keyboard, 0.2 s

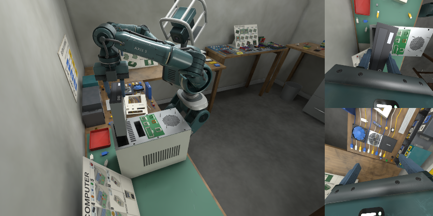R -353 438 1234, 0 100 1, -61 0 -79, 110. L -168 329 517, 1 100 1, 98 -1 20, 41. Base. Camera 759, 1 60 80, 100 -2 0

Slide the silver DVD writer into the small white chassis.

L> a3 f10 s16 q7 x11
